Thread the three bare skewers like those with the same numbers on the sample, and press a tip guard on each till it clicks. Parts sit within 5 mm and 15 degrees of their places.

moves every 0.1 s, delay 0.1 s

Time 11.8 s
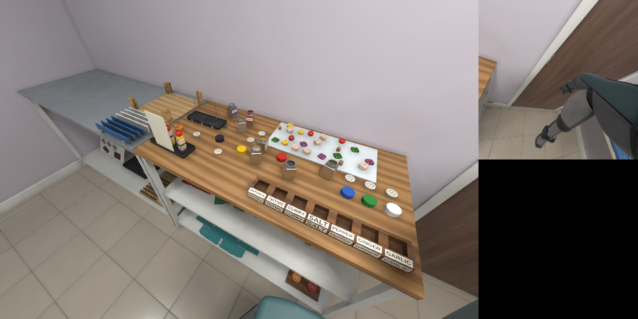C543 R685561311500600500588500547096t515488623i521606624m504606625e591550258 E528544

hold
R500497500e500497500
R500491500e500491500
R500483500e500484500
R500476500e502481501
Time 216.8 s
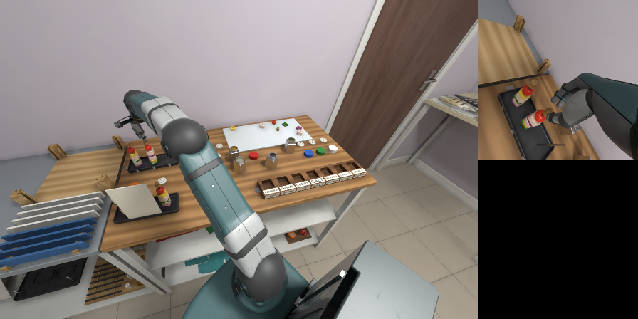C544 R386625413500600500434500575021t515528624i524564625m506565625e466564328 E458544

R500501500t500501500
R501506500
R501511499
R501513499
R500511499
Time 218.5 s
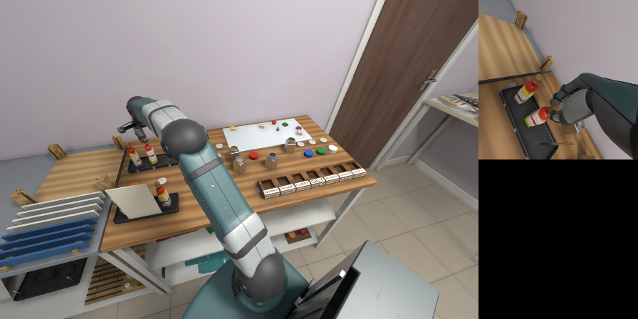C544 R386630413500600500434500575010t515533624i524558625m506559625e466564328 E458544

R500497501t501508498i499496499
R500495501
R500493500
R500493500
hold
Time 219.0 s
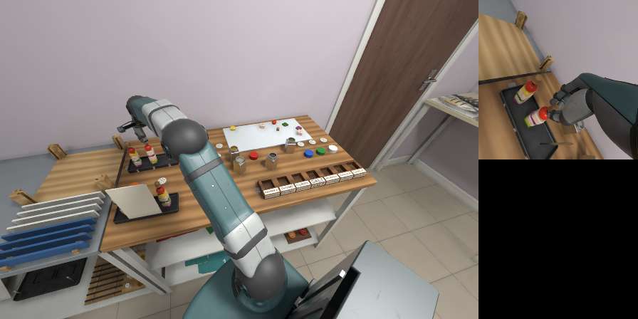C544 R386629413500600500434501575010t515533624i524558625m506559625e466564328 E458544

hold
hold
R500494500
R500491500
R501490500
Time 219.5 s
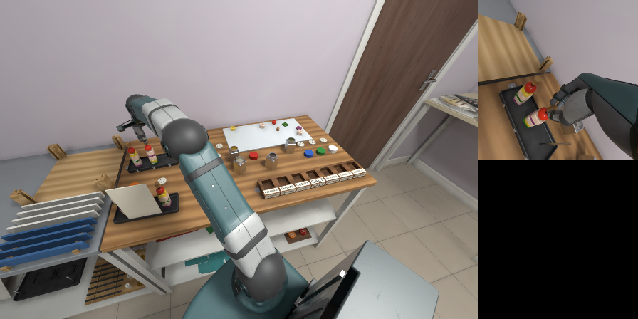C544 R386628413500600500434500575010t515533624i524558625m506559625e466564328 E458544

R501492500
hold
hold
Rt499497502i501498501m500498501
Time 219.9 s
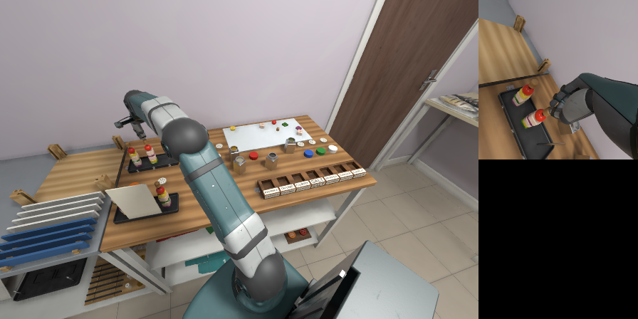C544 R386625413500600500434500575000t516541622i523554624m506555624e466563328 E458544

R500500500t499498502m500498502
Rt499499502i500497501
Rt500503501i500497500m500496501
Rt500504500m500497500
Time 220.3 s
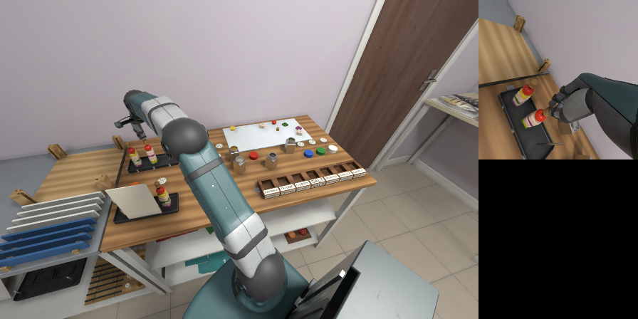C544 R386625413500600500434500575000t515539624i524553626m506554626e466563328 E458544

Rt500504499i499497499m500497499
Rt500508497i499496498m500496497
Rm500496498
R500502501t500503499i499498499m500498499
R499504502i499498500
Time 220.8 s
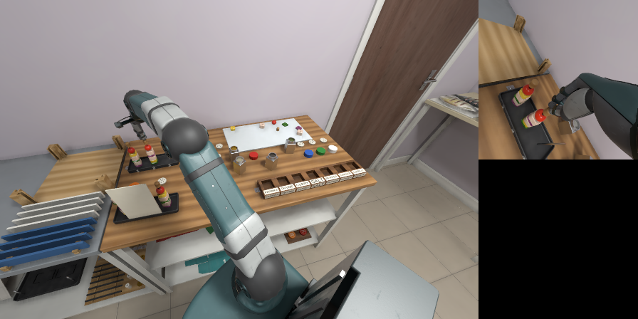C544 R386625413500600500434500575000t515542624i524550625m506550625e466563328 E458544

R499507502
R498509502t500504499
R498515503t501508497i499496498m500496498
R497521504t501509497i499495498
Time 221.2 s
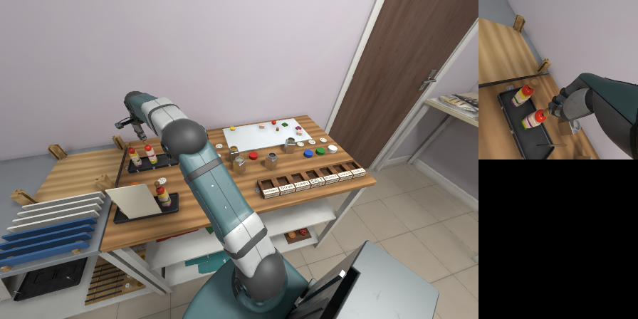C544 R385626414500600500434500575000t515541624i524550626m506550625e465564329 E458544

R496527505i499496498
R496533506i499497499
R496534507
hold
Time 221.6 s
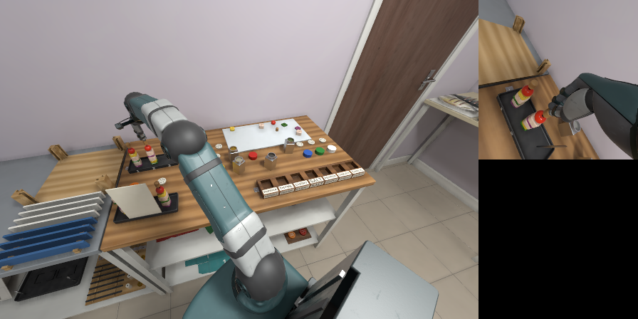C543 R384626416499600501434499575000t515540624i523549625m507549624e463566331 E458544

hold
R497535506m499498499
R497534506
R498528505
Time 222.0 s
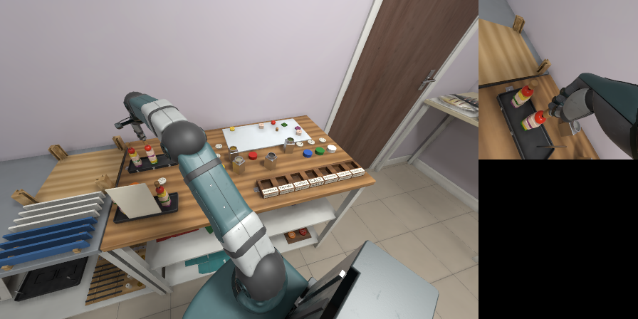C543 R384626416499600500434499575000t515540624i523548625m506549624e463566332 E458544

R499520503
R501511501t501507498i500500499m500501500
R502503500t501503499i500503500m500503500
R501500500t501491500i501511500m500512500
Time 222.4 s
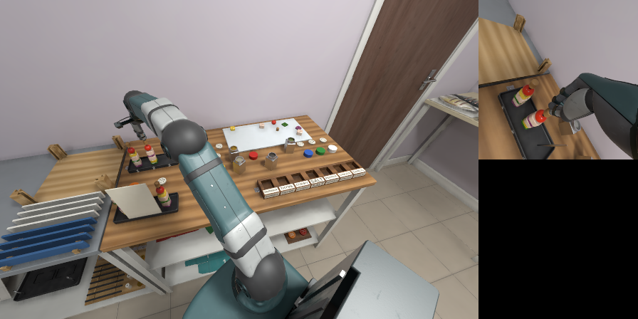C544 R385625414500600499434501575000t515542624i524550625m506550625e465565329 E458544

R501498500t500496501i501506501m500505501
R501497500t500486501i500512501m500512501
Rt500491500
Rt500493500
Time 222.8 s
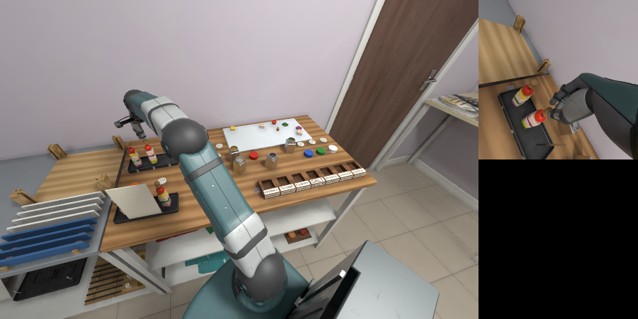C544 R386625413500600500434500575012t515533625i524560626m506561625e466564328 E458544

Rt500498500
hold
R500501500
R500506500
R501512499
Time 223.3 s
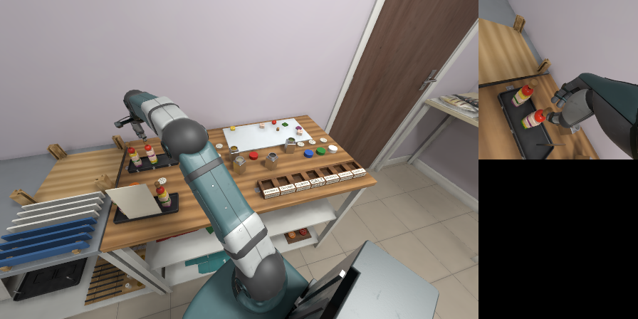C544 R386626413500600500434500575021t515529625i524564626m506565625e466564328 E458544

R501514499
R501512499
R500507500
hold
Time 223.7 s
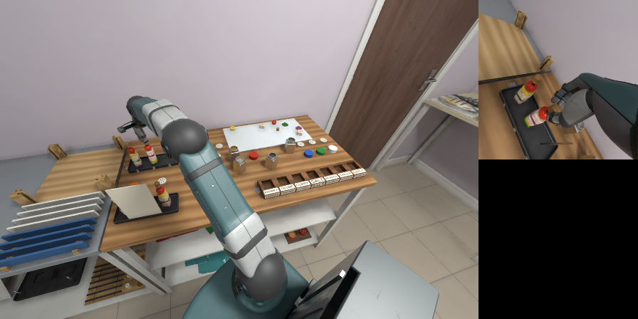C544 R386630413500600500434500575021t515529625i524564626m506565625e466564328 E458544

R500501500
Rt500505500i500495500m500496500
Rt500507500i500493500m500495500
Ri500493500m500495500
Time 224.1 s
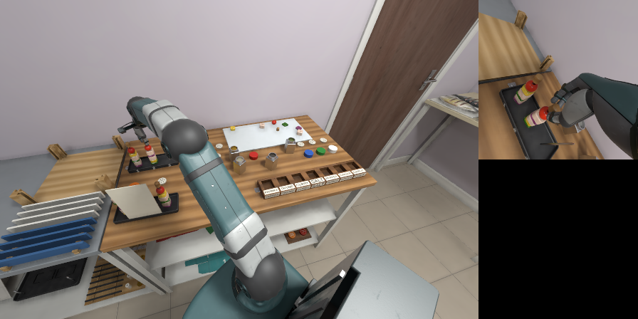C544 R386631413500600500434500575015t515532625i524561626m506562626e466564328 E458544

Rt500501500i500493500m500495500
Ri500498499m500495500
Rm500497500
Rt501508498i499495498m500499499
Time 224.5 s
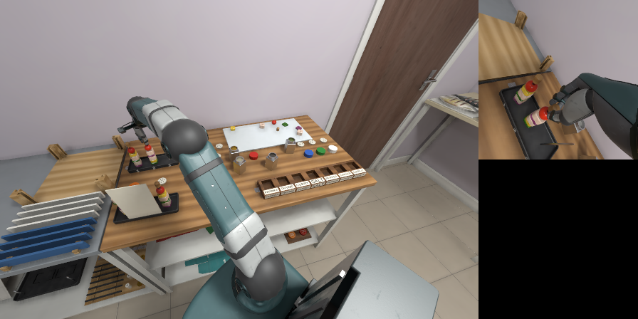C544 R386631413500600500434500575011t515532625i524558626m506558626e466564328 E458544

Rt501510498
Ri499494499m500498498
R500498500t500508498
R500497500
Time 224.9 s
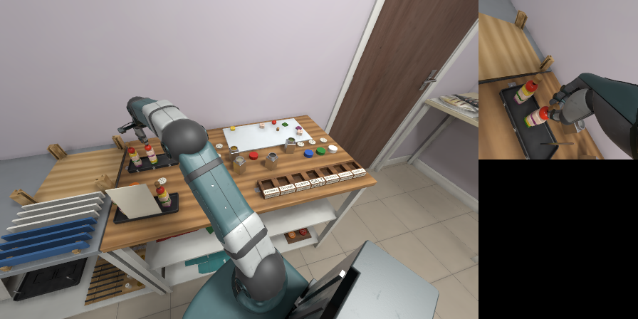C544 R386631413500600500434500575009t515534625i524557626m506559625e466564328 E458544

R500495500
R500494500
R500494500t501509497i499494498m500497499
Rt501510497
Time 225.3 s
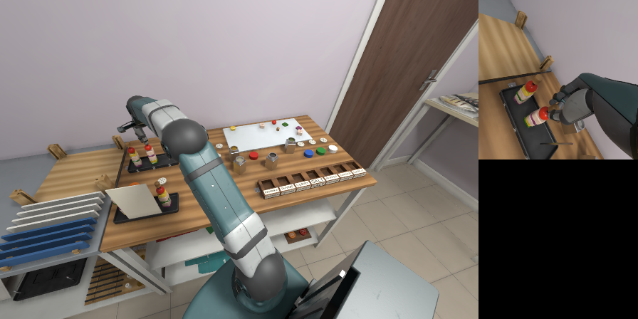C544 R386630413500600500434501575010t515533625i524557626m506559625e466564328 E458544

Rm500496498
hold
Rt501509497i498495498m500496498
Rt500504499i499498499m500499499
Rt500499500i500501500m500501500
Rt500497500i500503500m500503500
Rt500496500i500505500m500505500
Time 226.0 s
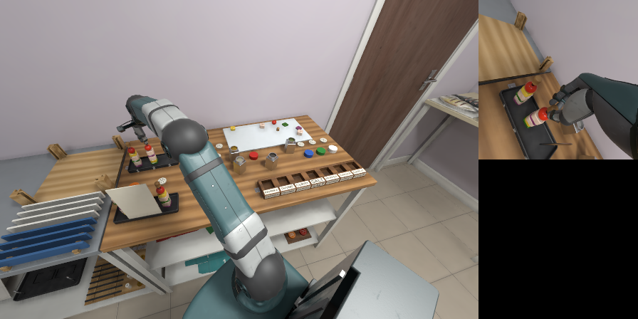C544 R386629413500600500434500575012t515532625i525558626m506560625e466564328 E458544

Rt500488499i500515499m500512500
Rt500492499i499513499m500509500
Ri499508500
Rt500499500m500501500
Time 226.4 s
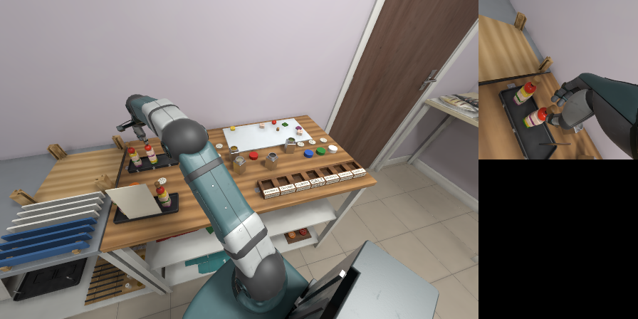C544 R386629413500600500434500575031t515523624i525569625m506570625e466564328 E458544

Rt500501500i500499500
hold
R500495500
R501487500500501501500
R501479500498506504500
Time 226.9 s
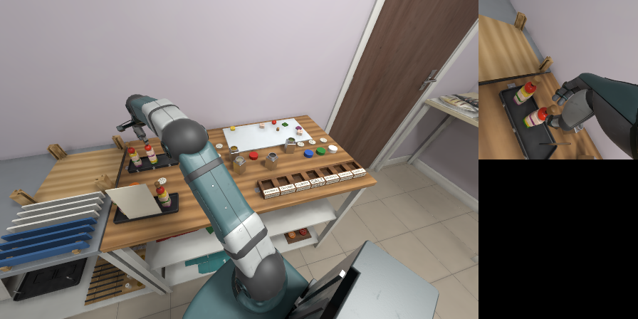C544 R386628413500600500434500575032t515523624i524570625m506571625e466564328 E458544

R502473501496510507500
R502468501495513508500
R502466501495514509500
R502467500495514510500
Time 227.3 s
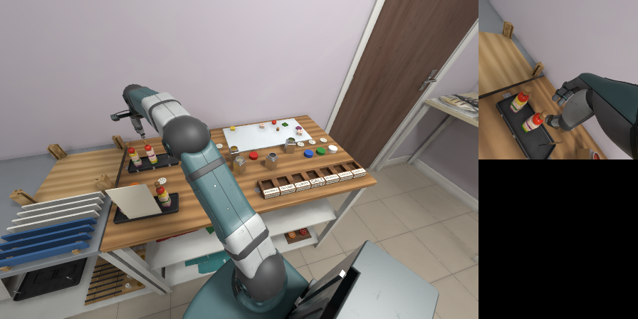C544 R386617413492600496444499583032t515523624i524570625m506571625e468561327 E458544

R502469500495513509500
R501474500495511507500
R501481500496508505500
R500489500498505503500
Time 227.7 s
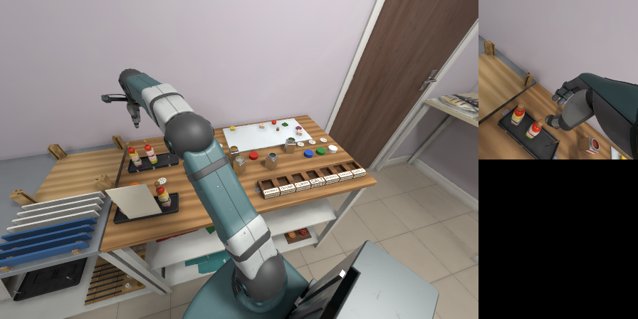C544 R386604413478597491461499592032t515523624i524570625m506571625e470558325 E458544

R500495500500502502500
hold
R500500500500500500500
hold
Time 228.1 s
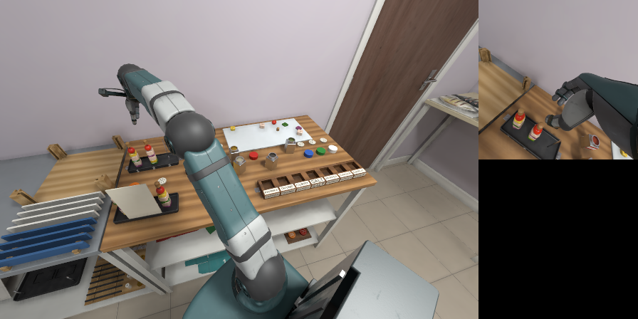C544 R386601413474596491466500594032t515523624i524570625m506571625e471558324 E458544

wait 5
B500500501
B500500507
B500500516
B500500526
R499500499 B500500535
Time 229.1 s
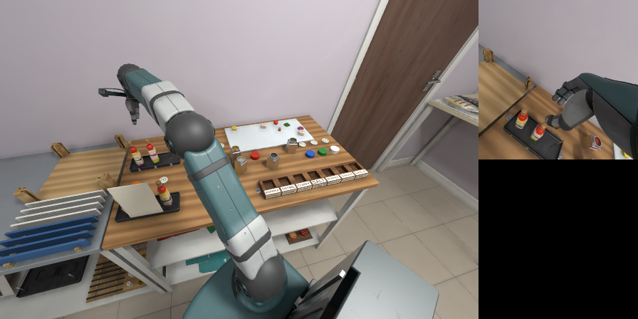C544 R386601413474596491465500594032t515523624i524570625m506571625e470558324 E458544

R499500499 B500500544
R499500499 B500500552
B500500559
B500500565
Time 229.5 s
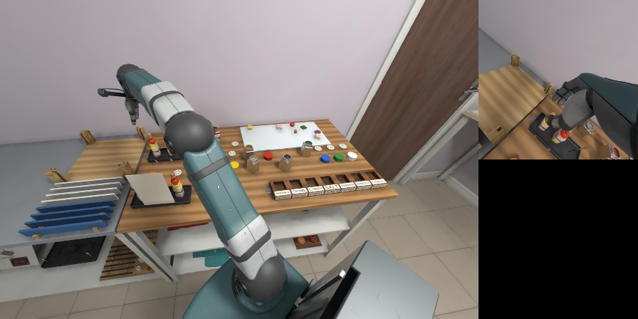C544 R386601413474596491465500594032t515523624i524570625m506571625e469558323 E458544

R500500500 B500500570
B500500575
R500500499 B500500579
B500500581
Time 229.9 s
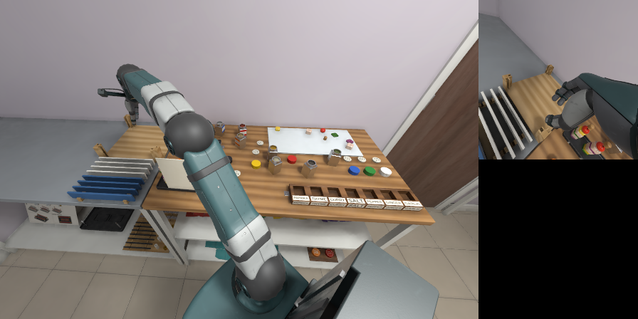C544 R386601413474596491465500594032t515523624i524570625m506571625e470558324 E458544

B500500582
R500499500 B500500583
B500500582
B500500580
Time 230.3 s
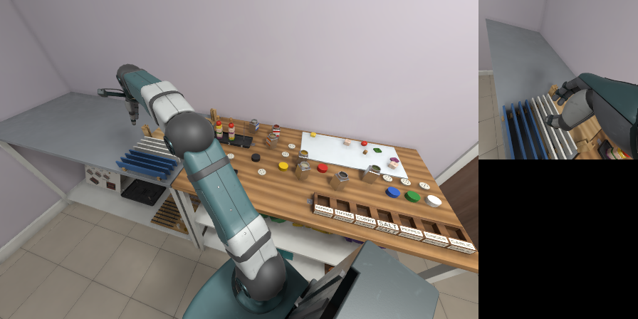C544 R386601412474596491465500594032t515523624i524570625m506571625e469558323 E458544

R500500500 B500500577
B500500573
B500500568
R500500500 B500500561
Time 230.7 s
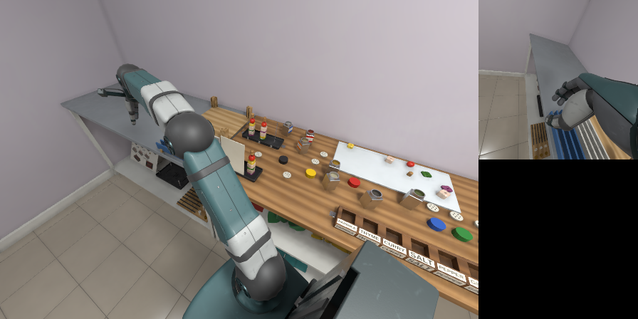C544 R386601412474596491465500594032t515523624i524570625m506571625e470558324 E458544

B500500554
B500500547
R501500500 B500500539
B500500529
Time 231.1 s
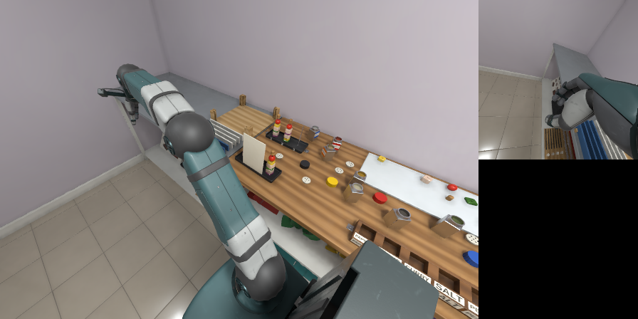C544 R386601413474596491465500594032t515523624i524570625m506571625e470558324 E458544

R501500501 B500500520
B500500511
R500500501 B496500503
B484500499
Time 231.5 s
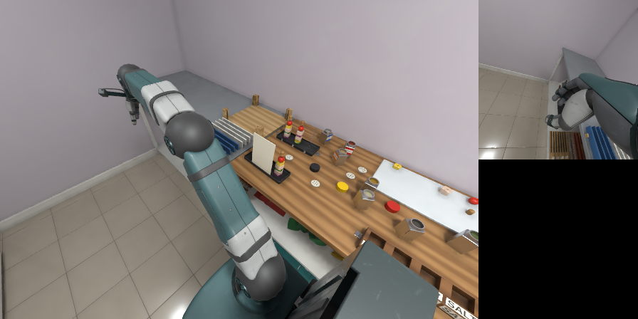C544 R386601413474596491465500594032t515523624i524570625m506571625e471558324 E458544

B468500499
B454500499
B447500499
B448500499
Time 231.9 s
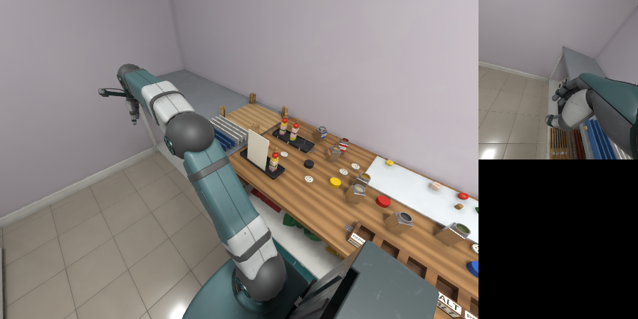C544 R386601413474596491465500594032t515523624i524570625m506571625e471558324 E458544

B455500500
B468500500
B484500500
B496500497
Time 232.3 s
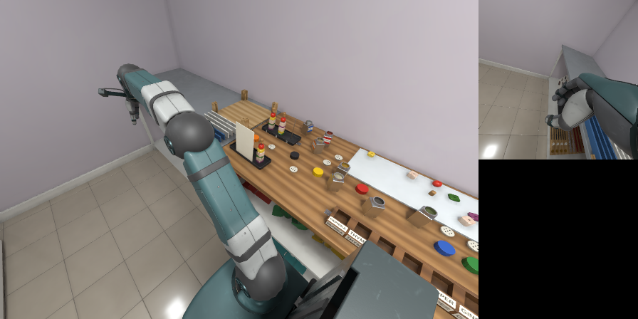C544 R386601413474596491465499594032t515523624i524570625m506571625e470558325 E458544

B501500491
B501500482
B500500473
R501500501 B500500466
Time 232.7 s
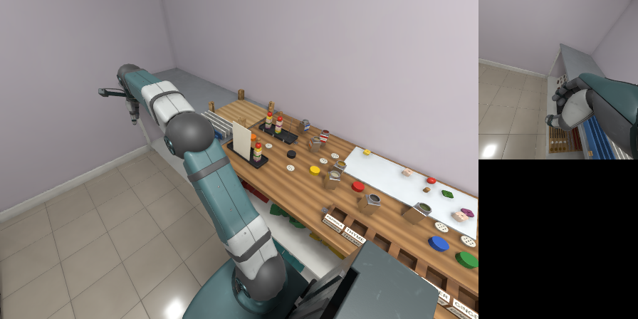C544 R386601413474596491465500594032t515523624i524570625m506571625e471558325 E458544

R501500501 B500500459
B500500452
R501500500 B500500445
B500500439
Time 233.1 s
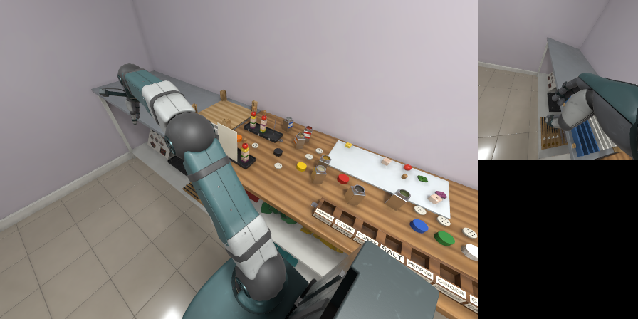C544 R387601413474596491465500594032t515523624i524570625m506571625e472558326 E458544

R501500501 B500500433
B500500429
B500500425
B500500421
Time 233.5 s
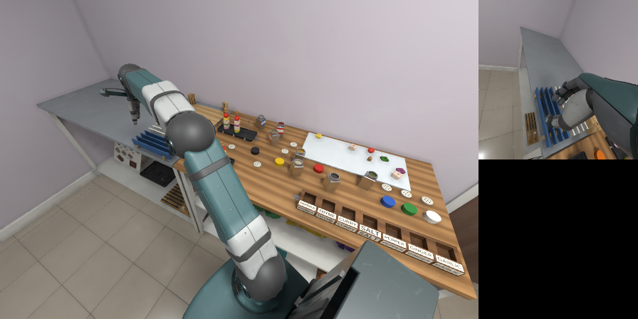C544 R387601413474596491466500594032t515523624i524570625m506571625e471558325 E458544

B500500419
B500500417
B500500415
B500500414
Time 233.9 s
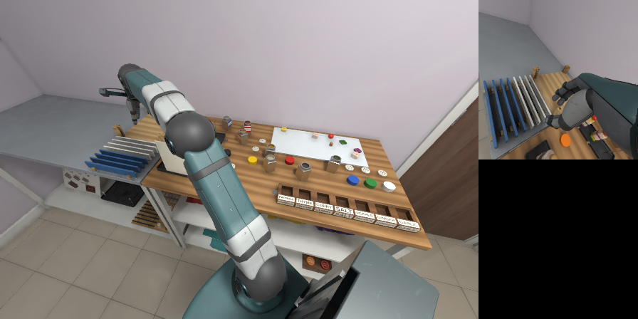C544 R387601413474596491466500594032t515523624i524570625m506571625e473558326 E458544

B500500416
B500500417
B500500419
B500500422
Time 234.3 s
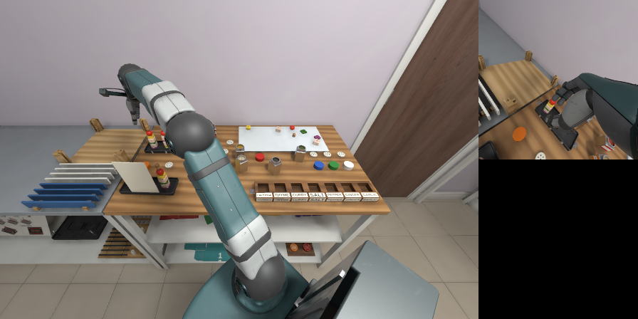C544 R387601413474596491466500594032t515523624i524570625m506571625e472558326 E458544

B500500426
B500500430
B500500435
B500500441
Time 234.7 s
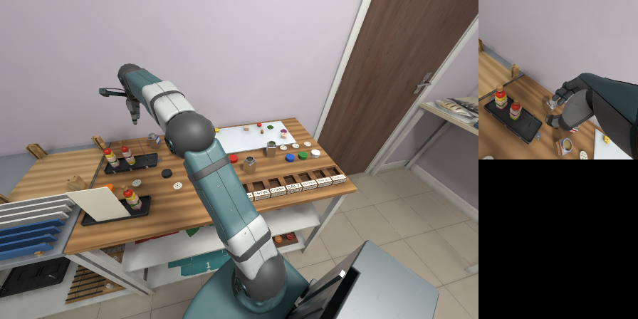C544 R387601413474596491466500594032t515523624i524570625m506571625e472558326 E458544

R500500500 B500500447
B500500454
B500500461
R500500500 B500500469
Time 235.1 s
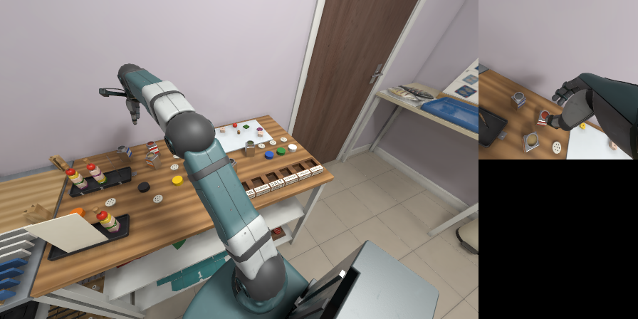C544 R387601413474596491466500594032t515523624i524570625m506571625e471558325 E458544

R500500499 B500500476
B500500484
R499499499 B500500492
hold
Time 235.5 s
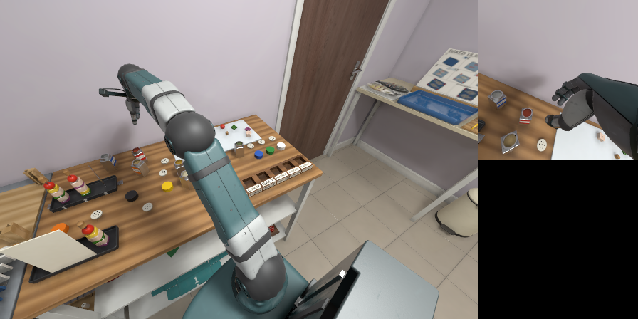C544 R386601413474596491465500594032t515523624i524570625m506571625e471558324 E458544

hold
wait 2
Rt500498501i500503501m500498499
Rt500489502i498513502m499487491
Rt500477501i496525501m499475473
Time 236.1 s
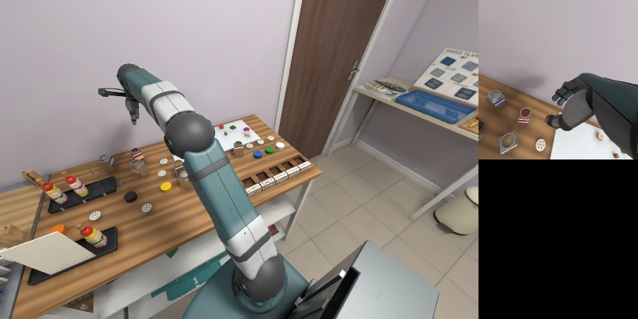C544 R386601413474596491465500594032t515523624i524571626m506570625e471558324 E458544

Rt500470499i493529498m500477460
Rt500474497i494522496m501488465
Ri495512497m501496478
hold
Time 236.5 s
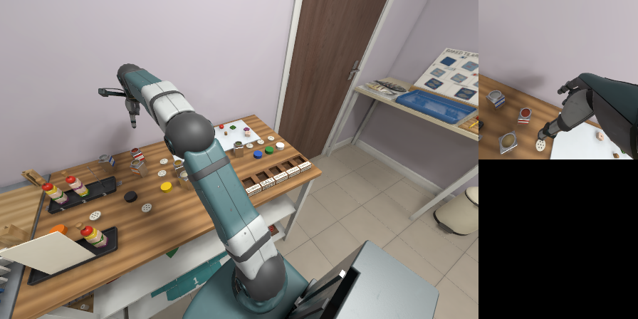C544 R386601413474596491465500594067t515491624i517603625m506544583e471558324 E458544

Rm500499494
hold
Rt500502501i499495502m500501497
R502504504500501500500t500512502i499483502
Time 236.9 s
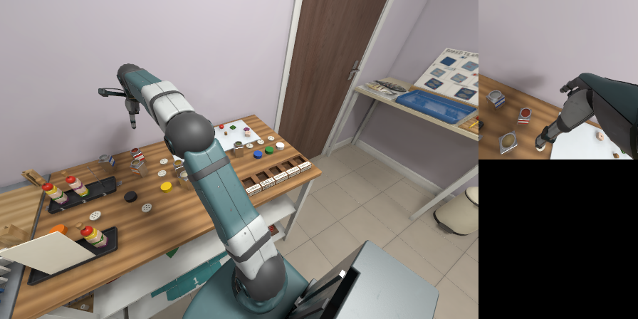C544 R386601413474596491465500594072t515488623i515606624m506543575e471558324 E458544

R505510508i500489501
R509521516500503500500t500513501i500489500
R513532525500504500500i500491499
R516539531500505500500i500488500
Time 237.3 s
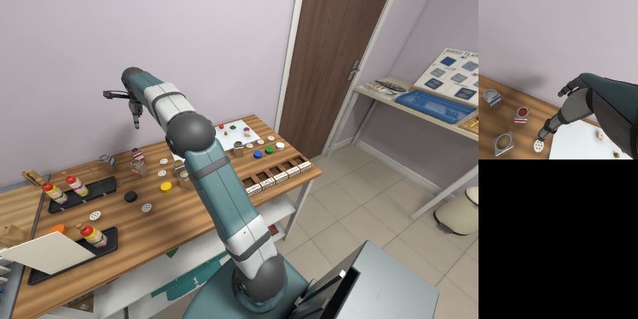C544 R389607418474596491468500595050t515502627i515591625m506544574e471560328 E458544

R517541532500505500500t500503498i500488500
R518541532500505500500t500507499i500495500
R518541532500505500500t500510500i500495500
R518541533500505500500t500511500
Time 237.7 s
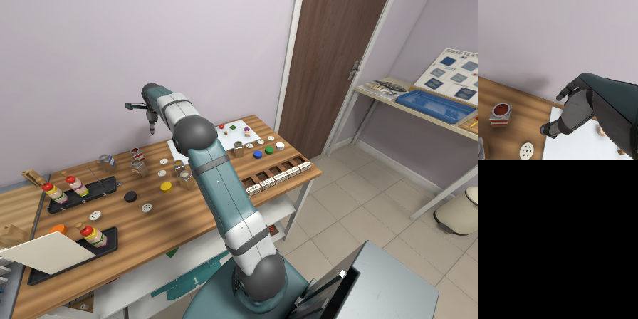C544 R396625431473596493475500597038t515508624i515578625m506544574e470569337 E458544

R518541533500505500500t500501500i500496500
R518540532501505500500t500499500i500499500
R517539531501504500500t500499500i500499500
R514532525501503500500t500505499i500496499m500500499
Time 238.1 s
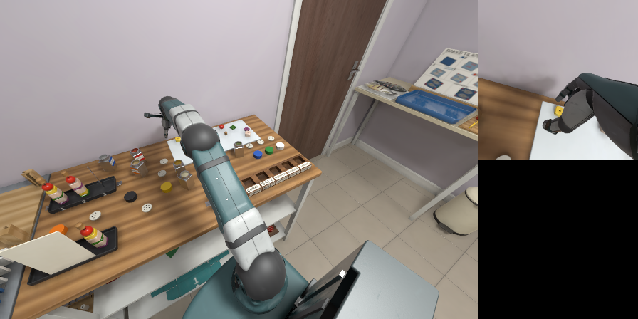C544 R402640443473596494481500598032t515513625i515575625m506544574e470578343 E458544

R511524519500503500500t500505500i500501500m500500501
R507513511t500503500i500498500m500499500
R504506506t500502500i500502500m500500501
Ri500501500
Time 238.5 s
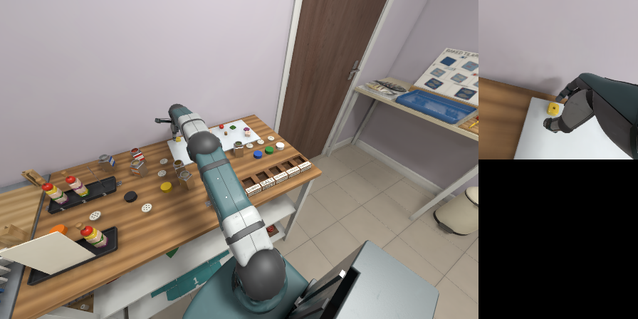C544 R406651452473596495485501599027t515517624i515575625m506544574e470588349 E458544

hold
R500500500
hold
hold
R500503503
